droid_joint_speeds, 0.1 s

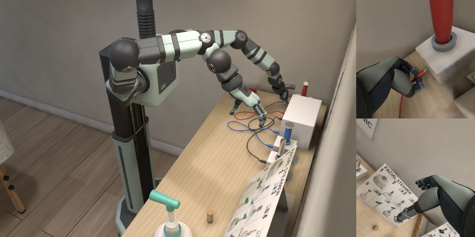R joints 152 31 50 101 61 -16 -24, 530 -188 451, 0 0 -100, 100 0 0, 81, tips 13 -10 103, 18 89 104, 3 90 105, -11 90 102. L joints 87 49 43 57 40 10 28, 539 549 33, 32 -15 -94, 1 -99 16, 1, tips 16 -28 90, 15 -47 92, 5 -38 52, -9 -37 47. Torso joints 813. Base. Camera 743 -985 1073, -40 68 -61, 88 47 -4

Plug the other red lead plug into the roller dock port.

[0.00, 0.00, 0.00, 0.00, 0.00, 0.00, 0.00, 0.00, 0.000, 0.000, 0.000, 0.000, 0.000, 0.000, 0.000, 0.000, 0.000, 0.000, 0.000, 0.000, -0.01, -0.02, 0.00, -0.03, 0.01, -0.01, 0.01, 1.00, 0.000, -0.012, -0.011, 0.010, 0.011, -0.019, 0.000, 0.000, 0.000, 0.000, 0.000, 0.000, 0.000, 0.000, 0.000, 0.00]
